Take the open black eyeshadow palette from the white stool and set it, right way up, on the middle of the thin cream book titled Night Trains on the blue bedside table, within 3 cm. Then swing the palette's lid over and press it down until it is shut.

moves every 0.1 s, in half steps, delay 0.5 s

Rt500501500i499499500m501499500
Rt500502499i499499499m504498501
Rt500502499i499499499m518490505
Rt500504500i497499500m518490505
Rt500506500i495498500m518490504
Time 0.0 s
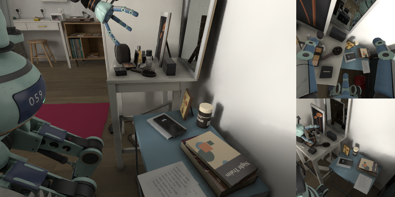C529 R479521446581558492498490401142t500418647i571541647m429541647e432410408

Rt500506501i495497501m518490502
Rt500504500i495497500m518490500
Ri495497500m518490499
Rm517490498
Rm517490497
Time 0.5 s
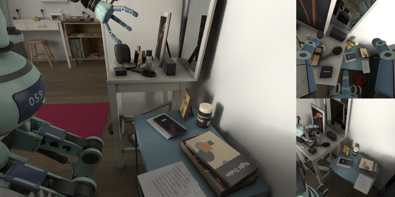C529 R479521446581558492498490401134t500421646i569539646m443533651e432410408

Rm517490495
Rm516490494
Rt500499500m516491493
Rt500498500m515491492
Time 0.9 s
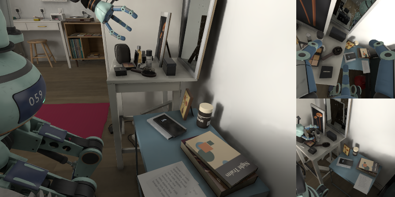C529 R479521446581558492498490401108t500427647i562536647m464521652e432410408

R498500501504504500500t500498500m515491490
R499502503513508501500m514492489
R498504505523514503500m513492488
R497504508532522503500m512493488
